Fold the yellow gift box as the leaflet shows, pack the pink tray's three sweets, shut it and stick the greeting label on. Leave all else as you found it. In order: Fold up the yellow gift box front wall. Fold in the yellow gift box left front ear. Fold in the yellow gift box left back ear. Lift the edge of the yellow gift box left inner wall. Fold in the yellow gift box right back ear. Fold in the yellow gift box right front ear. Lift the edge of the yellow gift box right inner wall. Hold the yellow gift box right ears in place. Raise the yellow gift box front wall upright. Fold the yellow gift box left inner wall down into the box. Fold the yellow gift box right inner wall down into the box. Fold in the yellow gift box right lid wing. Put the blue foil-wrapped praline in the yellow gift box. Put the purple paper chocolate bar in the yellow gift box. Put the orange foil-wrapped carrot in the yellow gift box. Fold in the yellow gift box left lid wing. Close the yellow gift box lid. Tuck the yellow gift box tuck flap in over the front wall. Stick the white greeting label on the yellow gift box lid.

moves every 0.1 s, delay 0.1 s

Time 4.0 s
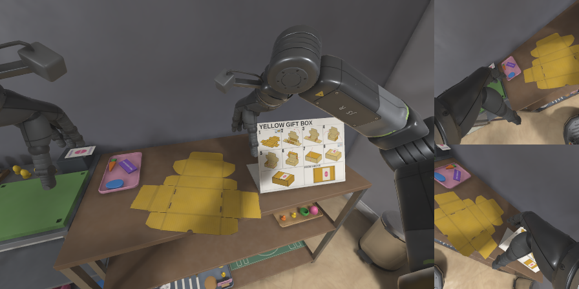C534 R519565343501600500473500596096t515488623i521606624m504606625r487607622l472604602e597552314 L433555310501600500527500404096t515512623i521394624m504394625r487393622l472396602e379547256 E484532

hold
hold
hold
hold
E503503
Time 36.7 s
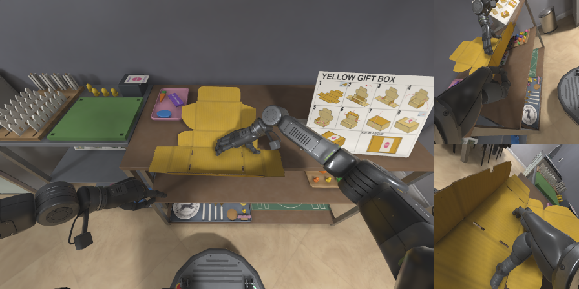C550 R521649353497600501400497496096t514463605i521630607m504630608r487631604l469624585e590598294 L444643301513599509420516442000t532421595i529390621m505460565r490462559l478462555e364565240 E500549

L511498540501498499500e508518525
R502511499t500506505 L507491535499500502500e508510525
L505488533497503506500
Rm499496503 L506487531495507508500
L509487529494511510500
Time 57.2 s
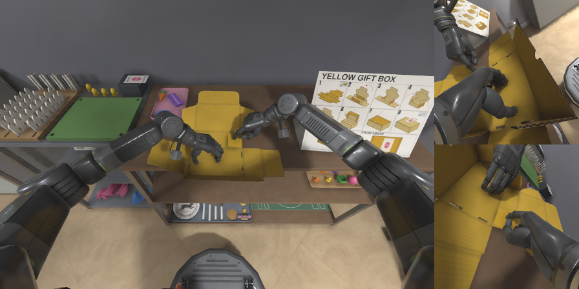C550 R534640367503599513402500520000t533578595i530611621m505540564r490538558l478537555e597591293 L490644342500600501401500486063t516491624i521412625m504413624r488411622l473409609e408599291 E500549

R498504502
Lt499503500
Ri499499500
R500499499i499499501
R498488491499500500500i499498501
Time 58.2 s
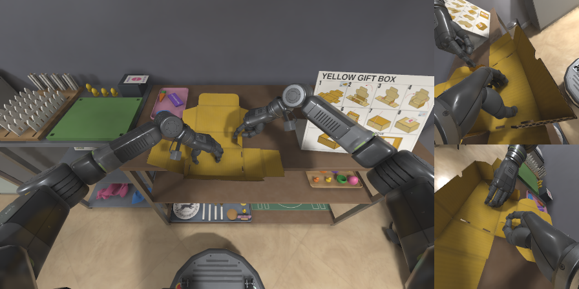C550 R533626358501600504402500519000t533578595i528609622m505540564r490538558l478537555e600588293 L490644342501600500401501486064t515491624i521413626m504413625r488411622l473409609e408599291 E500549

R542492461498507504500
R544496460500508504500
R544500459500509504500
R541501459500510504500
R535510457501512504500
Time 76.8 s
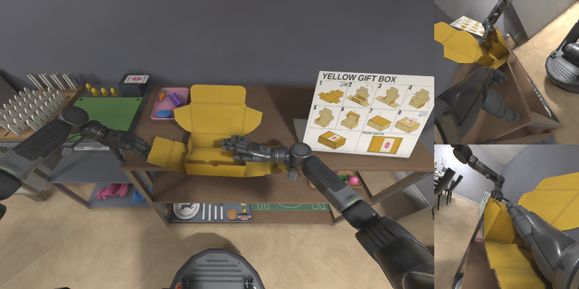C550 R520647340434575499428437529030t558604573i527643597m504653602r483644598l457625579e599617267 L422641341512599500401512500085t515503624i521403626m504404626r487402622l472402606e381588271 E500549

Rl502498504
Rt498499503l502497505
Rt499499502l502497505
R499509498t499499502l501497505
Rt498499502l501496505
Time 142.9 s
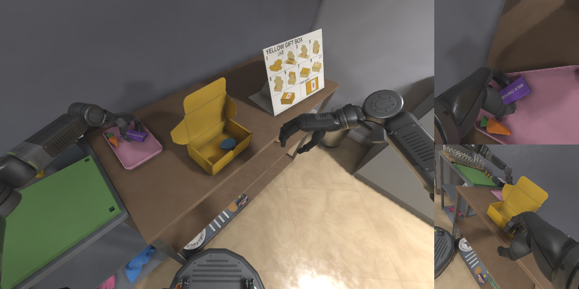C550 R559611332470595492409474533041t515519625i521574626m504575625r488574622l473577610e624591262 L409644375500600500472500404047t515484624i524422626m506422625r490460566l478461559e385587277 E500549

Li500505500m500505500
Lt500501500i500501500m500502500
Lt500496500i499502500
Lt501492499i499503499m500502499r500500497l501499498
hold
Lt500492499i500505499m500504499r500500497l501500497
Lr500500497l500500498
Ll500500498
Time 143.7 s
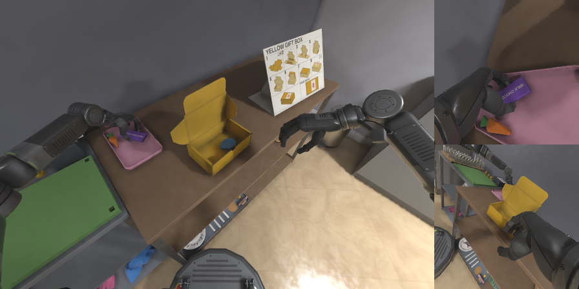C550 R559611332470595492409474533041t515519625i521574626m504575625r488574622l473577610e624591262 L409644375500600500472500404042t515482624i524425625m506425625r490460563l479460557e385587277 E500549

Lr500500497l500500498
hold
Lr500499498l501499498
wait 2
L501487498r500499499l500499499
L501473497
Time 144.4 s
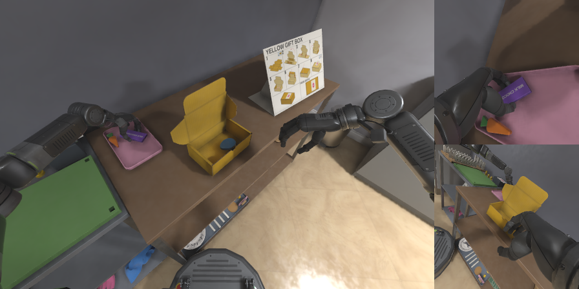C550 R559611332470595492409474533041t515519625i521574626m504575625r488574622l473577610e624591262 L409644375500600500472500404041t515482624i524426625m506426625r490459559l479459553e385587277 E500549

L503456492
L505451487r500499499
L505464489
L502485495
hold
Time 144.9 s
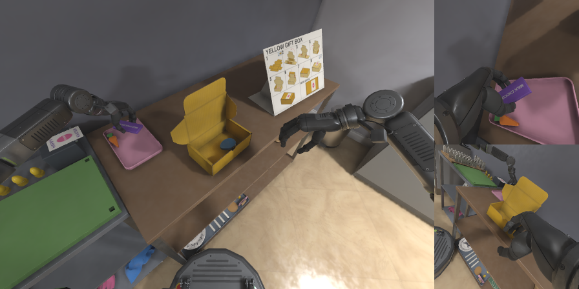C550 R559611332470595492409474532041t515519625i521574626m504575625r488574622l473577610e624591262 L411626371500600500472500404041t515482624i524426625m506426625r490458557l479459553e380581274 E500549

hold
hold
L515495480500502500500
L529492461500504500500
L536491450500504500500
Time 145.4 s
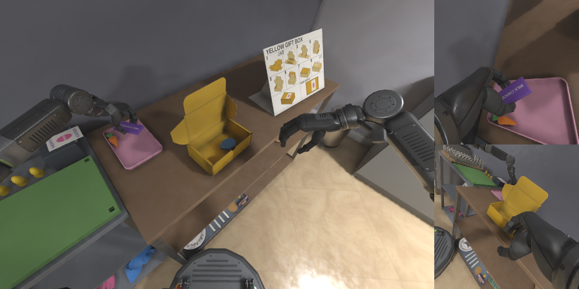C551 R559611332470595492409474533041t515519625i521574626m504575625r488574622l473577610e624591262 L415626367500600500470500405041t515482624i524426625m506426625r490458557l479459553e379580273 E500549

L536491450500504500500
L537491450500504500500e487490480
L537492450500505500500
L538493451499505499500
L540493452499506499500
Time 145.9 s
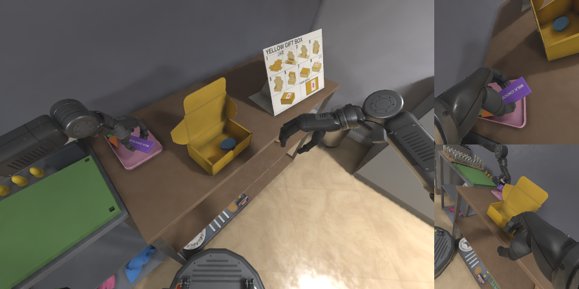C550 R559611332470595492409474533041t515519625i521574626m504575625r488574622l473577610e624591262 L432622343499600501463500407041t515482624i524426625m506426625r490458557l479459553e372577262 E500549

L542494455499507500500
L544496458499507500500t502492499
L547498461499508500500
L549498466500509500500
L553499479500511500500
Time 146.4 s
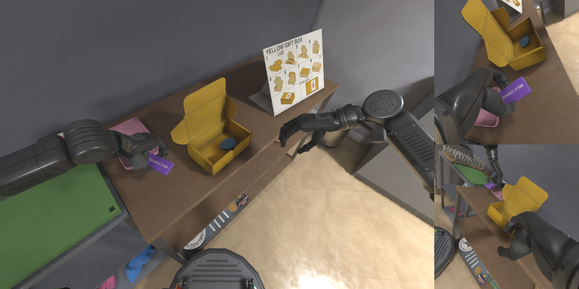C550 R559611332470595492409474532041t515519625i521574626m504575625r488574622l473577610e624591262 L454620322500600500452500412041t516482624i524426625m506426625r490458557l479459553e373579262 E500549

L555499497500511499500e533521542
L551499519499510499500
L544499536500509500500
L539499546500508500500
L536499548500508500500
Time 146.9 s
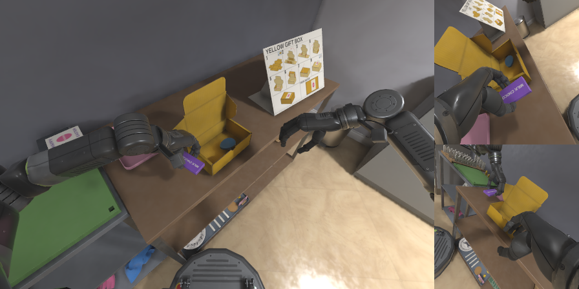C551 R559610332470595492409474533041t515519625i521574626m504575625r488574622l473577610e624591262 L479620328500600500438500422041t516482624i524426625m506426625r490458557l479459552e388588281 E500549

L535499549500507499500
L532502546501507499500t499492499i500504500
L523517534501505499500
L513533521501503500500
L504545508
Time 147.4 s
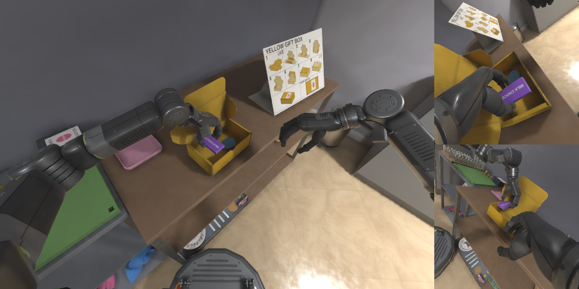C551 R559610332470595492409474533041t515519625i521574626m504575625r488574622l473577610e623591262 L494624349500600499430499429041t515482624i524426626m506426625r490458557l479459552e407589296 E500549

L499545502
L498539499e501514491
L498529499
L499515500
hold
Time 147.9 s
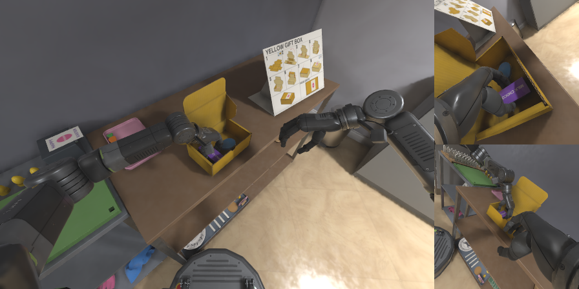C550 R559611332470595492409474532041t515519625i521574626m504575625r488574622l473577610e624591262 L495643350500600499429499429041t515482624i524426626m506426625r490458557l479459552e410597293 E500549

hold
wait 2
Lt502492499i499504499
L498498499
hold
hold
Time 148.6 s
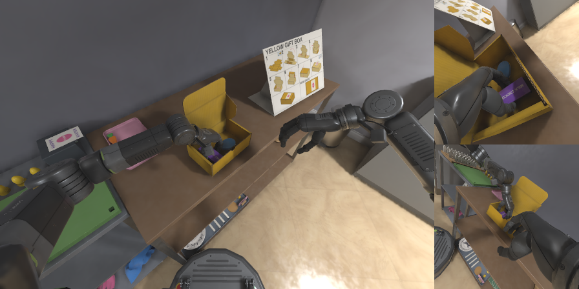C550 R559611332470595492409474533041t515519625i521574626m504575625r488574622l473577610e623591262 L495644351500600500429500429041t516482624i524426625m506426625r490458557l479459552e410598293 E500549

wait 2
Lt500496500i500502500m500502500
Lt499500500i500501500m500501500
Lt500501500i500499500m500499500
Lt500501500i500498500m500498500
Lt500502500i500497500m500497500
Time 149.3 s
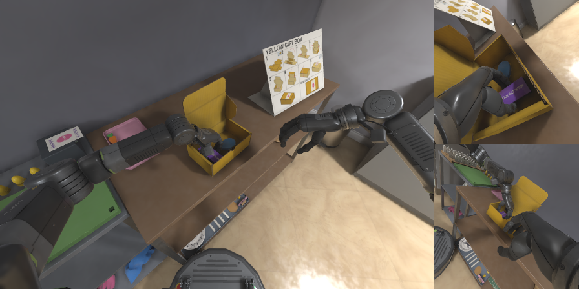C550 R559611332470595492409474533041t515519625i521574626m504575625r488574622l473577610e623591262 L494644351500600500429500429044t515484625i524425626m506425625r490458557l479459552e410598293 E500549

Lt500503500i500497500m500497500
Li500497500m500497500r500501502l500501501
Lt500501500r500501504l500502504
Ll500501503
Ll500500503
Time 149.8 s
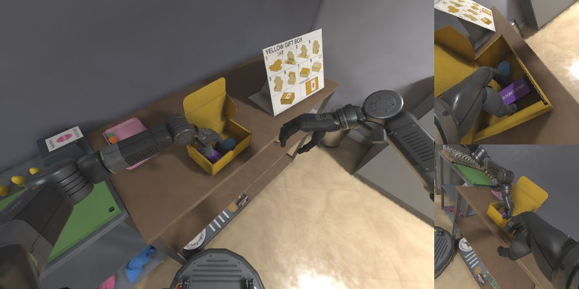C550 R559611332470595492409474533041t515519625i521574626m504575625r488574622l473577610e623591262 L494644351500600500429500429050t515486625i524421626m506421626r490459560l478460555e410598293 E500549

Lr500500502l500500503
Ll500500502
L499493499r500500502l500500502
L499483499r500500502
L499469499
L499457499r500500502l501501501
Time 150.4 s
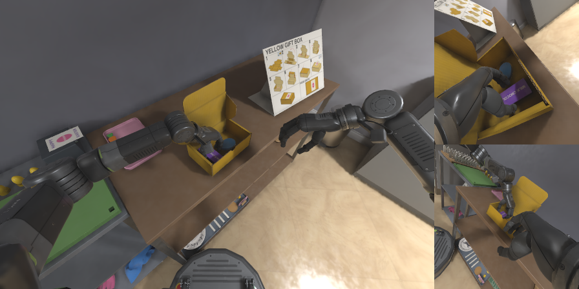C550 R559611332470595492409474533041t515519625i521574626m504575625r488574622l473577610e623591262 L494640351500600500429500429050t515486625i524421626m506421626r490459564l478460559e410597293 E500549

L496451494
L491451487r500501501
L489464485
L493481490
hold
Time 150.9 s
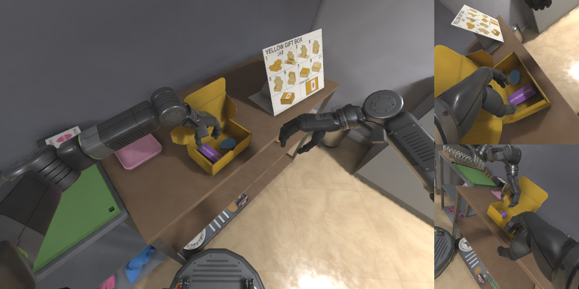C550 R559611332470595492409474533041t515519625i521574626m504575625r488574622l473577610e623591262 L492619347500600500429500429050t515486625i524421626m506421626r490460566l479461560e406589295 E500549

hold
hold
hold
hold
L486499480t500494500i500505500m500505500
L473500461t500489500e465499477
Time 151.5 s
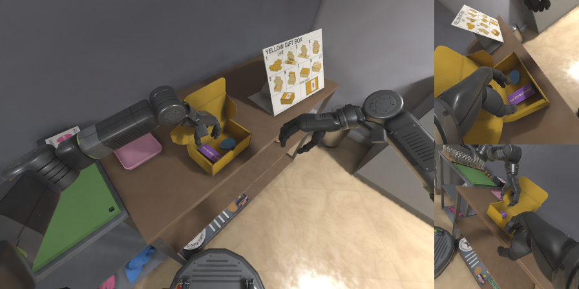C550 R559611332470595492409474532041t515519625i521574626m504575625r488574622l473577610e623591262 L492619346500600500429500429050t515486625i524421626m506421626r490460566l479461560e406588295 E500549

L464501450t500495500i500505500m500506500
L462500450500501500500t500495500i500506500m500506500
L459500457t500500499i500501500m500501500
L454500465t500490498i499505499m500504499r500500499l500500499
L449501483t500498500i500503500m500502500r500500501l500500501
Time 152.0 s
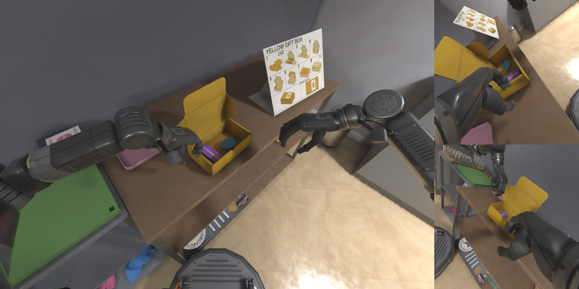C550 R559610332470595492409474533041t515519625i521574626m504575625r488574622l473577610e624591262 L476619326500600501429500430034t515478625i524428626m506429626r490460566l479461560e387586280 E500549

L444500501t500495499i500504499m500504499r499500500l500500499
L444500517t501488497i499508499m500508498r500499498l500500498
L446500525t500502500i500499500m500499500r500499500l501500500
L449501529500501500500m500497501r500500501l500500501
L449503531i501496501
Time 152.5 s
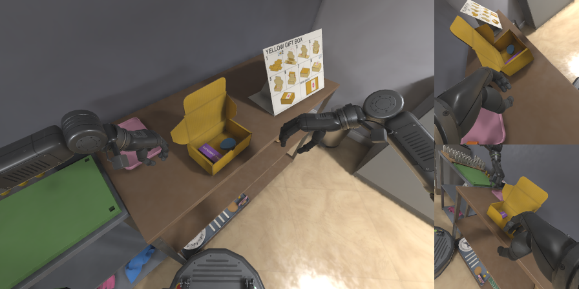C550 R559610332470595492409474532041t515519625i521574626m504575625r488574622l473577610e624591263 L450620327500600500429500430017t516467622i523435625m506435624r490459564l479461558e372577262 E500549

L451504532
L451505534
L452506534
L452506534
L452506535e507503515
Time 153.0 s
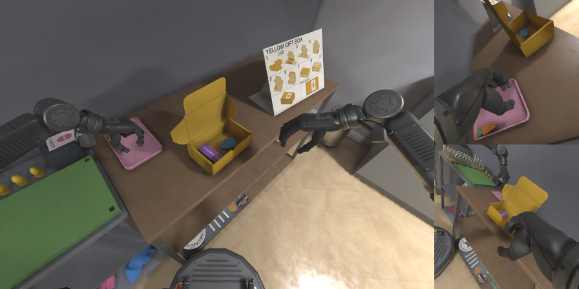C550 R559610332470595492409474533041t515519625i521574626m504575625r488574622l473577610e624591262 L425622343500600500428500430030t515475624i524431626m506431625r490460566l478461560e370575259 E500549

L452506535e509504519
L453507534e512505523
L453507534
L453506535
L456506532
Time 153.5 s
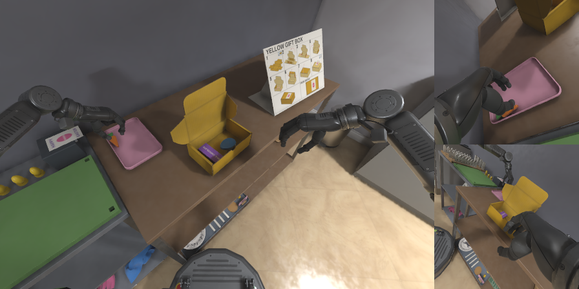C550 R559610332470595492409474532041t515519625i521574626m504575625r488574622l473577610e624591262 L401626360500600500428500431030t515475624i524431626m506431625r490460566l478461560e376577269 E500549

L470504521
L487501508500500501500
hold
hold
hold
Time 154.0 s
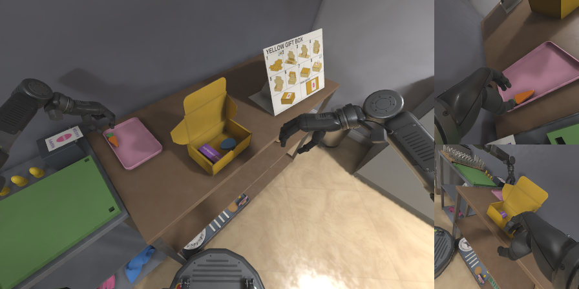C551 R559611332470595492409474532041t515519625i521574626m504575625r488574622l473577610e624591262 L389628369500600500428500431030t515475624i524431625m506431625r490460566l478461560e383578279 E500549

hold
hold
L502499500
hold
hold
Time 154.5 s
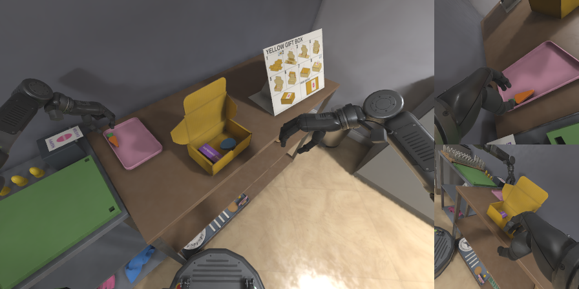C551 R559611332470595492409474533041t515519625i521574626m504575625r488574622l473577610e624591262 L389628369500600500428500431030t515475624i524431625m506431625r490460566l478461560e383578279 E500549

hold
hold
L501515500500501500500
L502531502500502500500
L502536501
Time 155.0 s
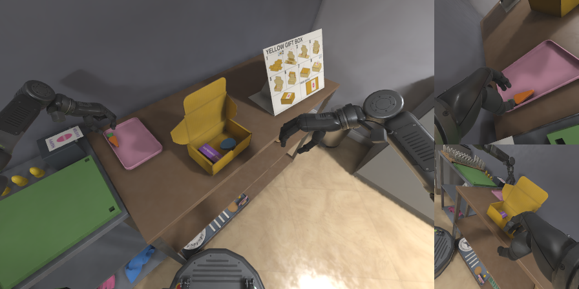C550 R559610332470595492409474533041t515519625i521574626m504575625r488574622l473577610e624591262 L389632370500600500427500431030t515475624i524431625m506431625r490460566l478461560e383578280 E500549

L501526501
L500513499
hold
hold
Lt500500501
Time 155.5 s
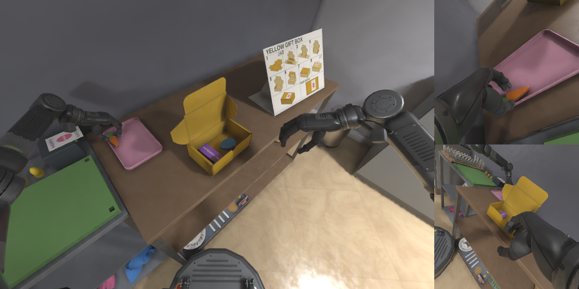C550 R559610332470595492409474532041t515519625i521574626m504575625r488574622l473577610e624591262 L390641370500600500427500432029t515475624i524431626m506431625r490460566l478461560e387583282 E500549

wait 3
Lt500501500
L500500500
L501500501
L502500501
L502500501
L502500501
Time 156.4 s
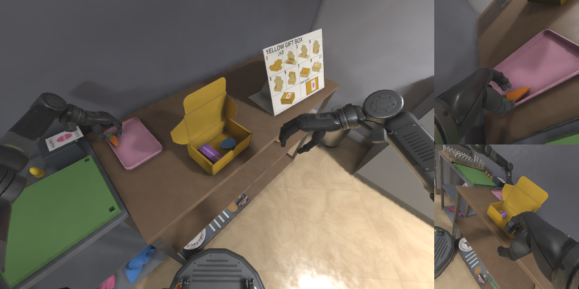C550 R559611332470595492409474533041t515519625i521574626m504575625r488574622l473577610e624591262 L390641370500600500427499432031t515477625i524431625m506431625r490460566l478461560e387583282 E500549

L502500501t499499500
L503500501
L503500501t499498500
L503500502
Lt500498500
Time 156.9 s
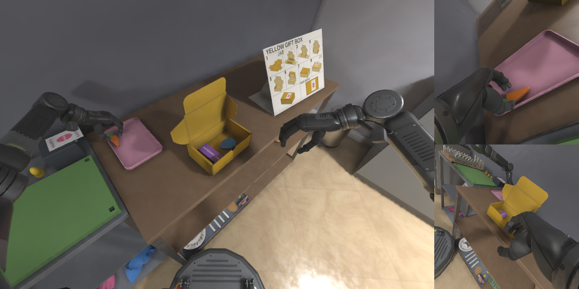C550 R559610332470595492409474532041t515519625i521574626m504575625r488574622l473577610e624591262 L391641371500600499427499432031t515477625i524431626m506431625r490460566l478461560e388583283 E500549

L503500501
L502500501
L503500501t500499499
hold
hold
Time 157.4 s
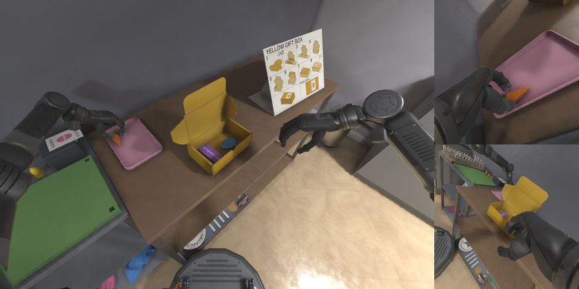C550 R559610332470595492409474533041t515519625i521574626m504575625r488574622l473577610e624591262 L392641372500600500427500432030t514475625i524431626m506431625r490460566l478461560e389583284 E500549

Lt501499500
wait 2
L500499500t501500500
L501499500
L502500501
L502500501t500500501
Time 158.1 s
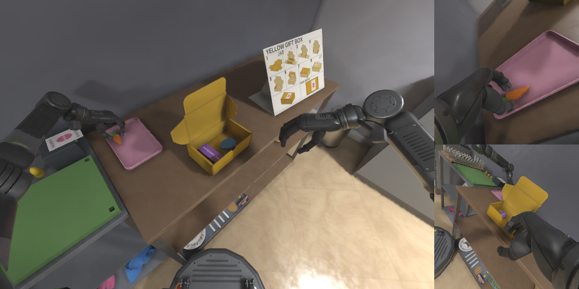C550 R559611332470595492409474533041t515519625i521574626m504575625r488574622l473577610e624591262 L392641372500600500427500432029t515475624i524431625m506431625r490460566l478461560e389583284 E500549

L502500501
hold
L502500501
L502500501
L503500501
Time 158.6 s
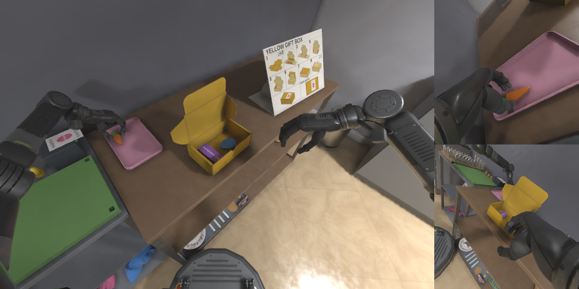C550 R559610332470595492409474532041t515519625i521574626m504575625r488574622l473577610e624591262 L393641373500600500427499432030t515476625i524431626m506431625r490460566l478461560e390583285 E500549

Lt500499499
hold
hold
Lt500499500
L500497499
L500485499
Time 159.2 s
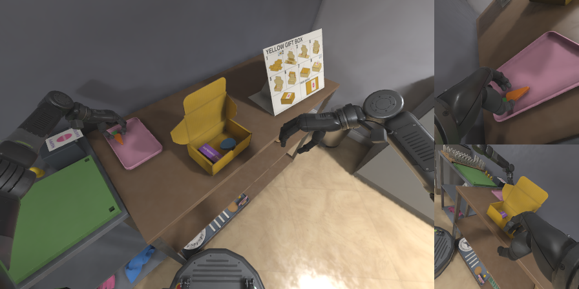C550 R559611332470595492409474533041t515519625i521574626m504575625r488574622l473577610e624591262 L394641373500600500427499432030t515476624i524431625m506431625r490460566l478461560e390583285 E500549

L500471499
L500461499
L500463499t500501500
L500475499
L500489499
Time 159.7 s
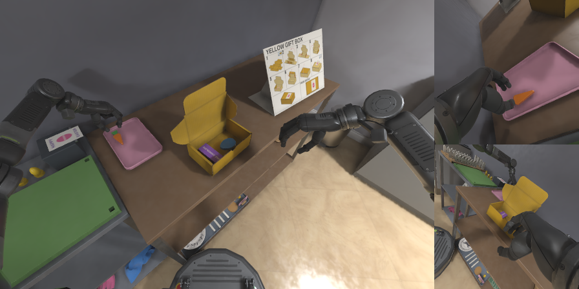C551 R559610332470595492409474532041t515519625i521574626m504575625r488574622l473577610e624591262 L394629373500600500427500432029t515475624i524431625m506431625r490460566l478461560e387579284 E500549

hold
hold
hold
L493502492
L486505486501500499500
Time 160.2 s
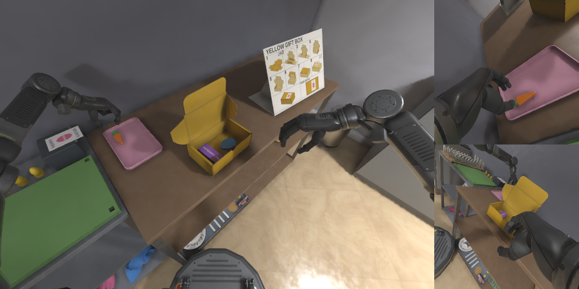C551 R559610332470595492409474532041t515519625i521574626m504575625r488574622l473577610e624591262 L394626373500600500427500432030t515476624i524431626m506431625r490460566l478461560e387578284 E500549

L487505487
hold
hold
hold
hold
